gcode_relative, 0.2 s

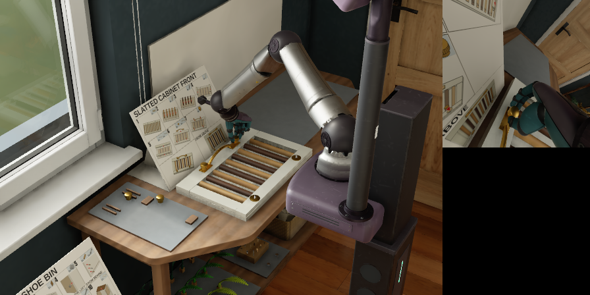R 594 -283 59, 1 -1 -100, 1 -100 1, 18, tips 15 28 124, 24 61 125, 7 62 125, -10 41 56, -22 41 51. Base. Camera -540 1453 1382, 47 -69 -55, -83 -56 -1

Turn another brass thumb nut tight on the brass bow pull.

G91 G1 X0.2 Y0.5 Z-0.2 A0.2 B0.1 C-21.6 S3.4
